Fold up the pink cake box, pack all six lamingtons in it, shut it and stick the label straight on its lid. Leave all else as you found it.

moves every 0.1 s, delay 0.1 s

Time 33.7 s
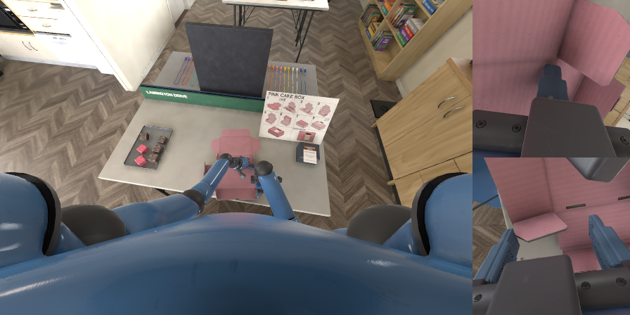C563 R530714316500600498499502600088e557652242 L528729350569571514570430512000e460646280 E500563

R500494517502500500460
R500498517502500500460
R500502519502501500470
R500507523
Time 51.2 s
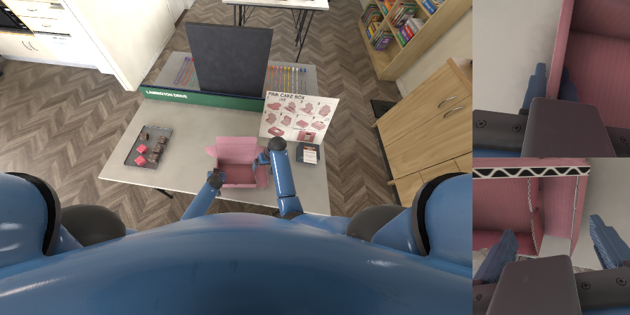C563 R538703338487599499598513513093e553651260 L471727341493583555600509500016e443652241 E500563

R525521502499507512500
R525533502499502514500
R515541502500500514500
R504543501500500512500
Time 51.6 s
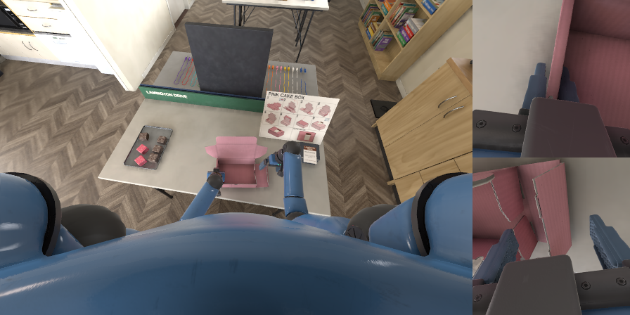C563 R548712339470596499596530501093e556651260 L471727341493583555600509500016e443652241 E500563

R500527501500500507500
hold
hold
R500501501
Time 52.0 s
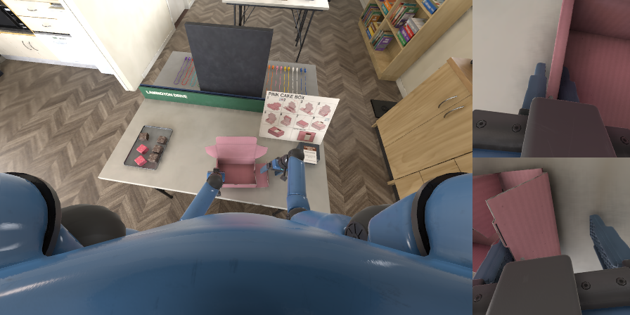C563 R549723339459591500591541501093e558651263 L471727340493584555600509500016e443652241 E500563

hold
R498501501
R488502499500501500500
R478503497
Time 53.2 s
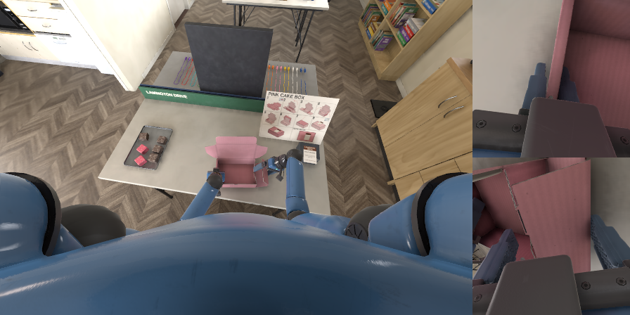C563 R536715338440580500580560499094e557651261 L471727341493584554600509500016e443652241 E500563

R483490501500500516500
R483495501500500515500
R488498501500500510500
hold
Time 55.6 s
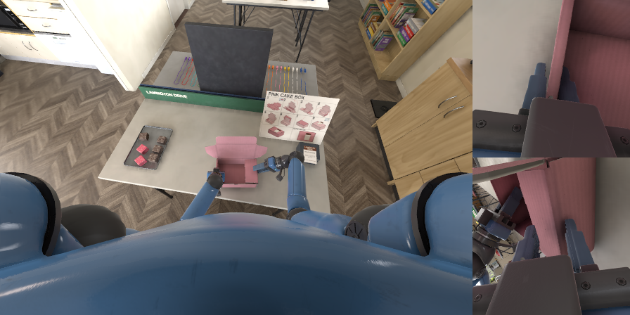C563 R529710338421562500562579500036e558651263 L471727341492584554600509500016e443652241 E500563

R498506502504505487500
R498507502505506485500
R498507503506505485500
R498507503506505485500
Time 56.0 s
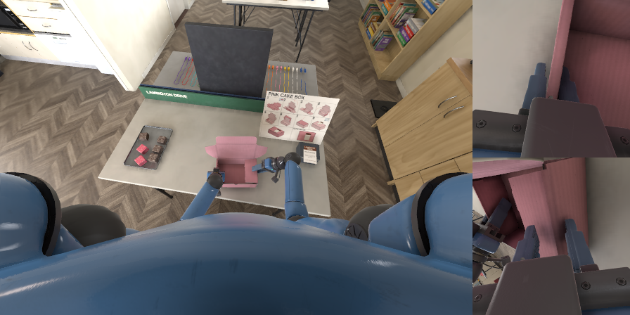C563 R528712338432573508573568499036e556652257 L471727341492584554600509500016e443652241 E500563

R498507503506505485500
R499508502507504485500
R499508503507504485500
R499508503507504485500
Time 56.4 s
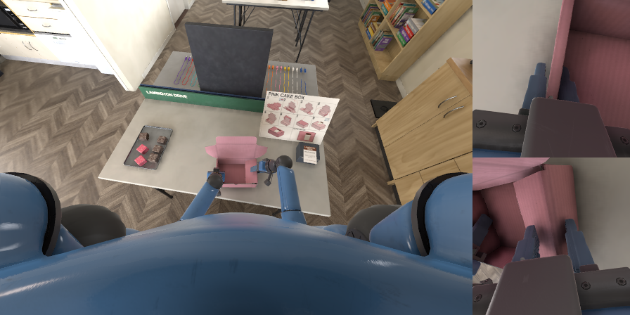C563 R528715339452585520587549500036e554652249 L471727341492584554600509500016e443652241 E500563

R499508503508503486500
R500509503508503486500
R500509503508502485500
R500510503509502485500
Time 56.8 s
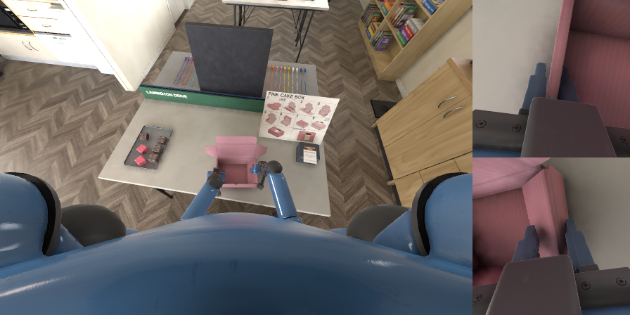C563 R527718340477591535597525500036e555652243 L471727341492584554600509500016e443652241 E500563

R501510503509502486500
R501510503509501486500
R502511502509500486488
R508510502509500486500
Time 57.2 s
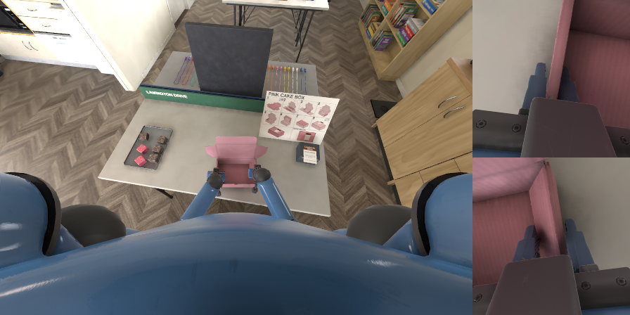C563 R527722340497588548600503500036e557652240 L471727341492584554600509500016e443652241 E500563

R512507503508500487500
R510504502504500492500
R507502502501500496490
R505501502500500498474
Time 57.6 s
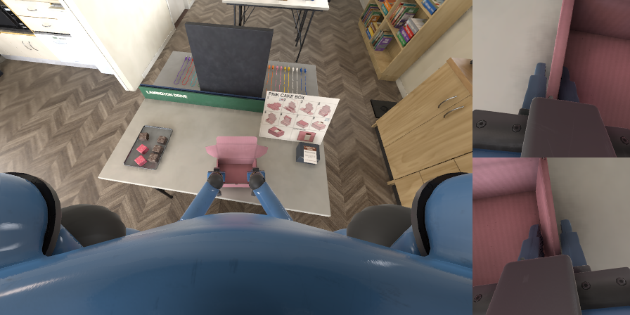C563 R530724341508583556599490500025e559652240 L472727341493584554600509500016e443652241 E500563

hold
hold
R502502502
R502507501
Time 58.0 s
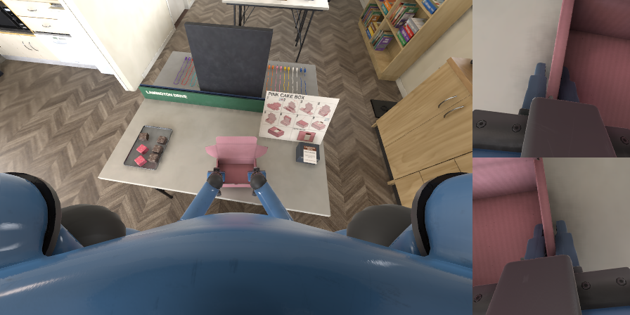C563 R530724341507583556600492500014e558652239 L471727341492584554600509500016e443652241 E500563

R502512501500501495497
R502517501
R502521501
R502524501
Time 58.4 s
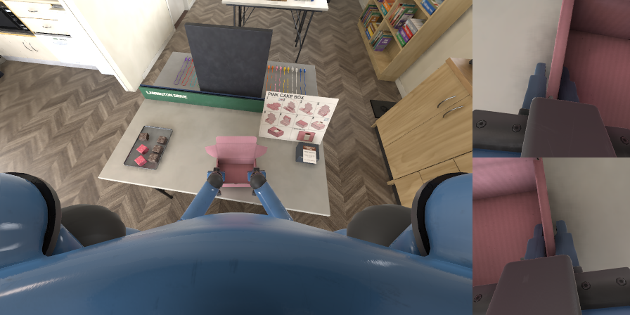C562 R530725342507582556600492500015e558652241 L471727342492584554600509500016e443652243 E500563

R502521501499500496496
hold
R501518502500500497493
R501517502
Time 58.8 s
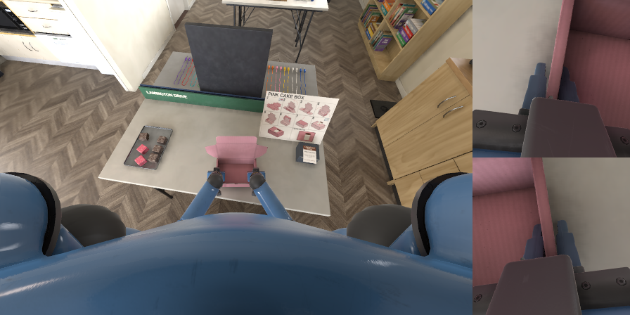C562 R530727341508583555600490500017e558652242 L471727342492584554600509500016e443652243 E500563

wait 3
R501516502502500497500
hold
hold
R501508502502500497520 L497503501502500504520
R500500502 L499498501502501503500
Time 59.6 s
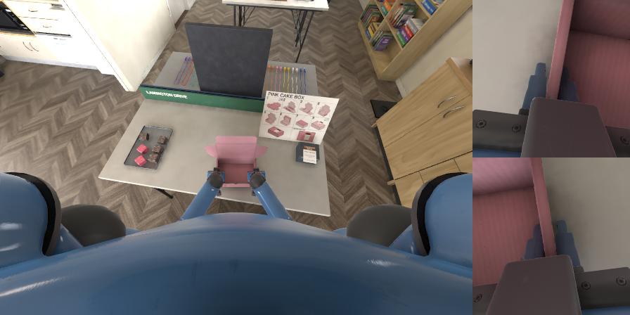C562 R530727341508584554600491499016e557652242 L471727342492584554600509500016e443652243 E500563

R499492503501499500500 L500491501500501500500
R498483502499499504525 L501481501498500496526
R499473499495500504500 L500468499494500495500
R502465497493501503512 L498457497492500496509
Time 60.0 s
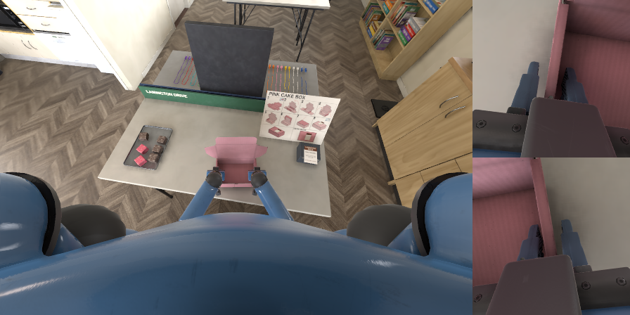C563 R530724340505584553600494500027e558652237 L472724340495585553600507500032e443652238 E500563

R506465495494500502500 L491456492492500497500
R511468492494500502503 L481462487493499498503
R517472490495501501500 L469472486496498499500
R523476489497502501503 L459480489498496500500
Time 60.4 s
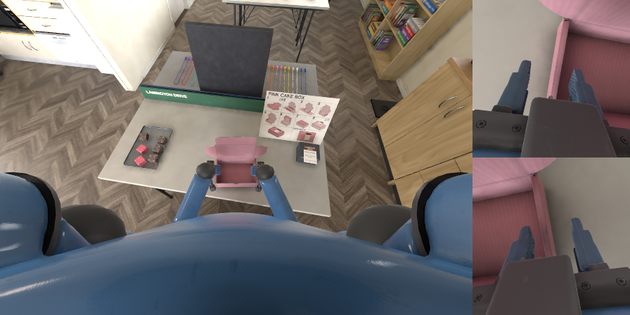C563 R532710338501589545600499500049e558652236 L469706338500590543600500500051e443651236 E500563

R529482491498503500500 L453490492498494500500
R534489493498504500500 L451496496499493500503
R537495496499504500500 L450500499499493501500
R539498499499505500503 L450500500499493501500
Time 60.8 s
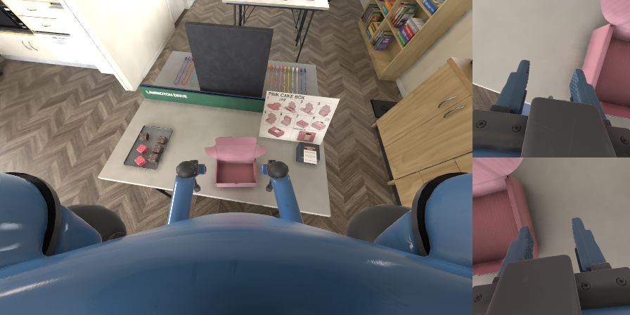C563 R543700334501591541600500497052e557651232 L451699334498592540600499507054e446651231 E500563

R539500499499505499500 L449500500500493500500
R539499499499505499500 L448500499500493500503
R539499499499505500500 L449500498499493501500
R539499500500505500503 L449499499499493501500
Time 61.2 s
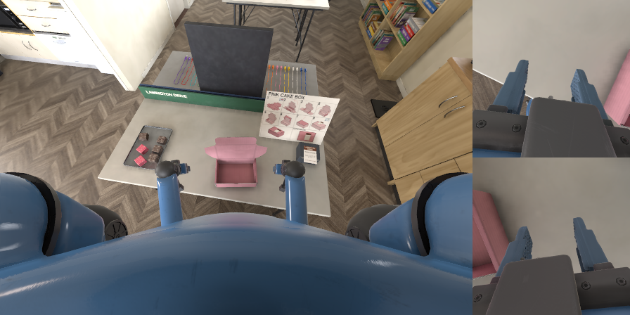C563 R563699333504592539599500489055e553651230 L426699333494592539598499518057e450651233 E500563

R540500499499506499500 L449499499499493500500
R539500499499506499500 L449500499499493500503
R539500499499505499500 L449500499499493501500
R537499499499505500500 L453499499499493501500
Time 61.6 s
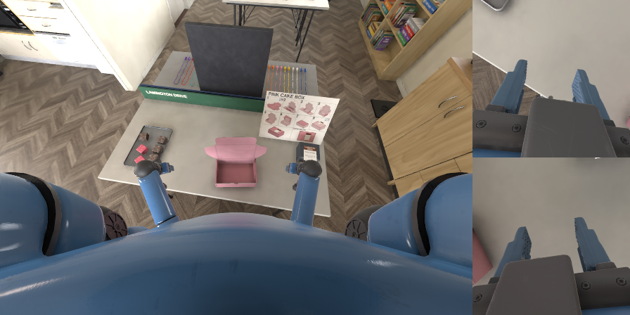C563 R580699332507592537598501481058e550651235 L403698332490593536596499528060e450652242 E500563

R522499500 L470499499
R507500500500501499503 L490500500500498500500
hold
hold
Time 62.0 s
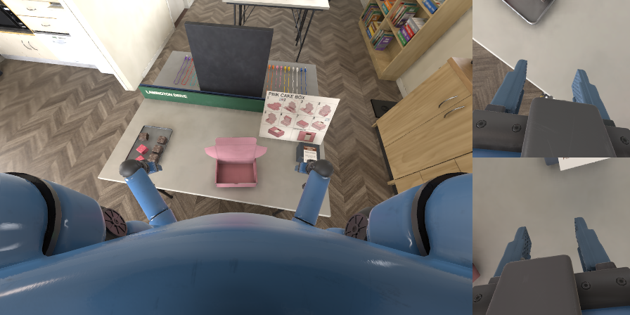C563 R590698332509593536597500476058e551652239 L390698332488593535594500534060e446652248 E500563

hold
hold
hold
hold
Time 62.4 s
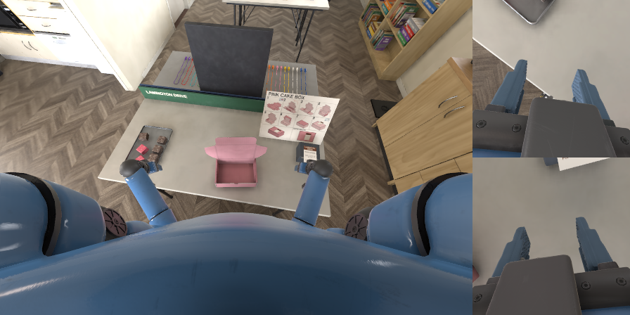C563 R590698332509593536597500476061e551652239 L390698332487593535594500534060e446652248 E500563

hold
R500499499
hold
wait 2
B500503496
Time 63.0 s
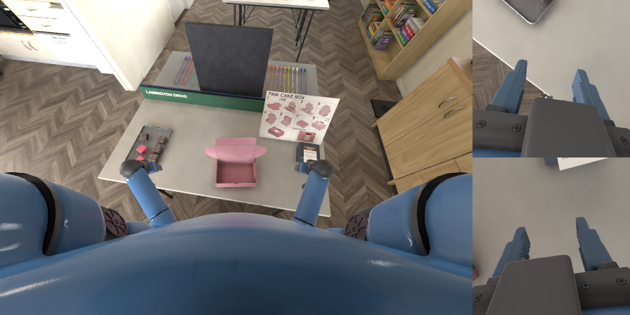C563 R590698332509593536597500476061e550652239 L390698332487593535594500534060e446652248 E500563

B502511485
B506523469
B509534454
R496498501 B512542443
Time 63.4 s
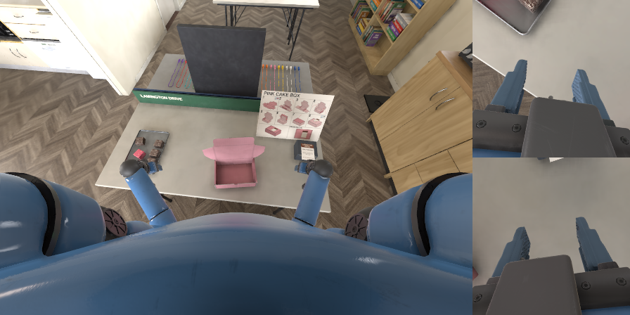C563 R589699332509593537597500476061e550652240 L389697333487593535594500534060e445652248 E500563

B513547436
B514550433
B514549433
B514544438
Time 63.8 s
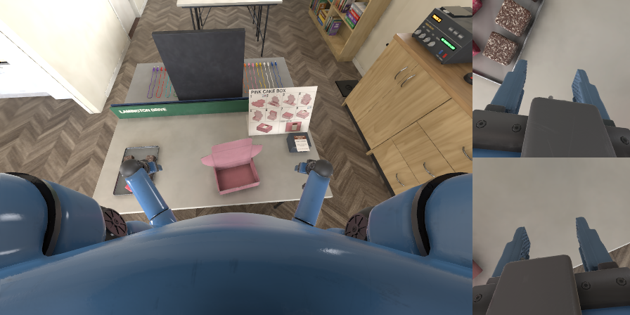C563 R591698332509593536597500476061e554652240 L391698332488593535594500534060e449652246 E500563

B511537447
B508528459
B505518473
B502507489
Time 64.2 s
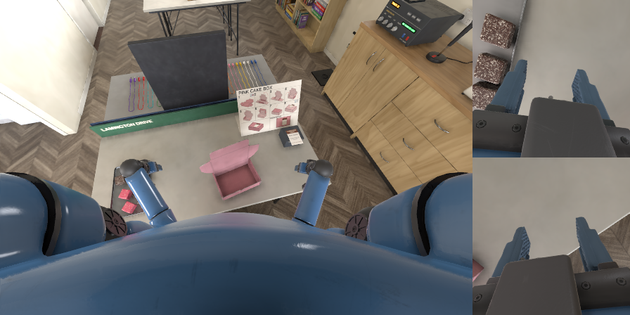C563 R591698332509593536597500476061e552652238 L391699332488593535594500534060e447652248 E500563

hold
hold
L483502493501499501500 B500501499
L461508487501497501500
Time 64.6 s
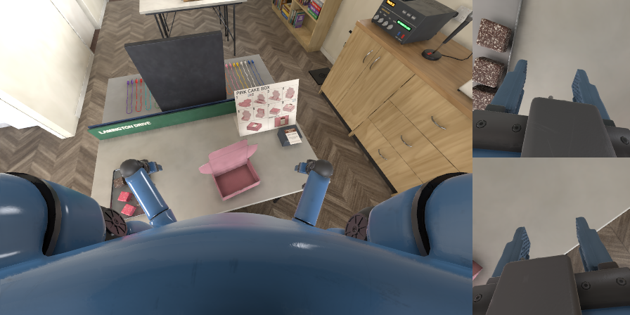C563 R590698332509593537597500476061e549652239 L389698332487593535594500534060e445652249 E500563

L453511485501497500500
L453511485502497500500
L456509484502497501500
L458507483501497502500
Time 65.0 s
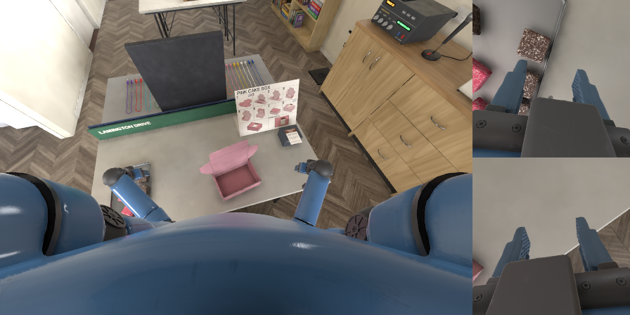C563 R591698332509593536597500476061e552652239 L370703325485592537592499539060e442652252 E500563

L458507484501497502500
L457508484501496501500
L456509484501496501500
L456509485501497501503
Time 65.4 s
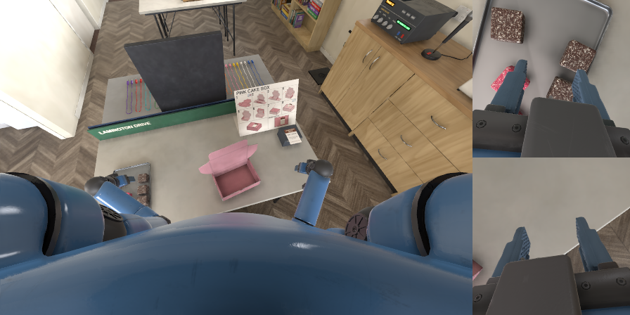C563 R590698332509593537597500476061e550652239 L352706319482591538590500543060e431651256 E500563

L462508487501498501500
L471506489501498501500
L485502494
L496499498
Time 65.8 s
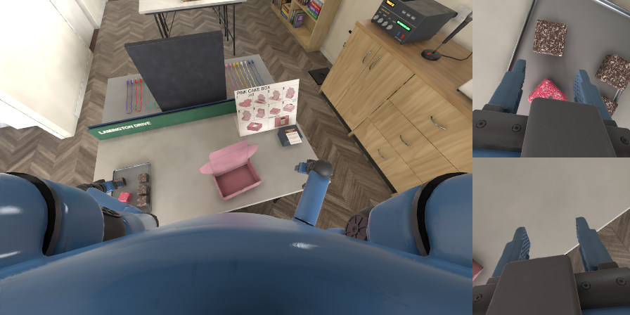C563 R590698332509593536597500476061e551652239 L335710313480590539589500546063e421648259 E500563

hold
hold
L500501500
hold
